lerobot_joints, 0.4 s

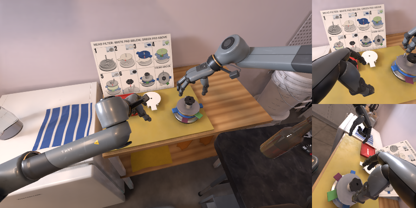R joints 88 75 -109 87 -31 50 97, 556 -202 177, -2 -1 -100, 16 99 -1, 83, tips 17 -3 123, 28 96 125, 6 97 125, -13 40 67. L joints 29 45 -56 131 14 -76 105, 489 5 154, 7 -51 -86, -96 -26 8, 42, tips 17 -6 124, 27 -86 125, 6 -44 75, -13 -40 66. Torso joints 728. Base. Head -5 50. Camera 127 -7 628, 64 -6 -77, -9 -100 0
{"right_j1.pos": 87.6, "right_j2.pos": 75.4, "right_j3.pos": -109.1, "right_j4.pos": 87.1, "right_j5.pos": -30.7, "right_j6.pos": 50.0, "right_j7.pos": 96.5, "right_grip.pos": 86, "right_thumb_x.pos": 17.0, "right_thumb_y.pos": -2.8, "right_thumb_z.pos": 123.4, "right_index_x.pos": 28.1, "right_index_y.pos": 96.5, "right_index_z.pos": 125.1, "right_middle_x.pos": 5.6, "right_middle_y.pos": 96.5, "right_middle_z.pos": 124.6, "right_ring_x.pos": -13.1, "right_ring_y.pos": 40.3, "right_ring_z.pos": 66.8, "left_j1.pos": 29.3, "left_j2.pos": 45.0, "left_j3.pos": -56.3, "left_j4.pos": 131.4, "left_j5.pos": 14.2, "left_j6.pos": -76.2, "left_j7.pos": 104.9, "left_grip.pos": 44, "left_thumb_x.pos": 16.9, "left_thumb_y.pos": -6.3, "left_thumb_z.pos": 123.8, "left_index_x.pos": 27.1, "left_index_y.pos": -86.0, "left_index_z.pos": 124.8, "left_middle_x.pos": 5.6, "left_middle_y.pos": -43.7, "left_middle_z.pos": 75.0, "left_ring_x.pos": -13.1, "left_ring_y.pos": -39.8, "left_ring_z.pos": 66.3, "t1.pos": 727.6, "forward.pos": 0.0, "left.pos": 0.0, "turn_left.pos": 0.0, "pan.pos": -5.0, "tilt.pos": 50.0}

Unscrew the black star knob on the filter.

{"right_j1.pos": 91.7, "right_j2.pos": 80.1, "right_j3.pos": -115.3, "right_j4.pos": 96.6, "right_j5.pos": -35.6, "right_j6.pos": 32.3, "right_j7.pos": 116.5, "right_grip.pos": 86, "right_thumb_x.pos": 17.1, "right_thumb_y.pos": -2.8, "right_thumb_z.pos": 123.3, "right_index_x.pos": 27.9, "right_index_y.pos": 96.5, "right_index_z.pos": 124.2, "right_middle_x.pos": 5.6, "right_middle_y.pos": 96.7, "right_middle_z.pos": 124.6, "right_ring_x.pos": -13.1, "right_ring_y.pos": 40.3, "right_ring_z.pos": 66.9, "left_j1.pos": 29.4, "left_j2.pos": 45.0, "left_j3.pos": -56.3, "left_j4.pos": 131.5, "left_j5.pos": 14.3, "left_j6.pos": -76.3, "left_j7.pos": 104.9, "left_grip.pos": 44, "left_thumb_x.pos": 17.2, "left_thumb_y.pos": -6.2, "left_thumb_z.pos": 124.1, "left_index_x.pos": 26.9, "left_index_y.pos": -86.0, "left_index_z.pos": 124.5, "left_middle_x.pos": 5.6, "left_middle_y.pos": -43.7, "left_middle_z.pos": 75.1, "left_ring_x.pos": -13.2, "left_ring_y.pos": -39.7, "left_ring_z.pos": 66.4, "t1.pos": 726.5, "forward.pos": 0.1, "left.pos": 0.0, "turn_left.pos": 0.0, "pan.pos": -5.0, "tilt.pos": 49.9}
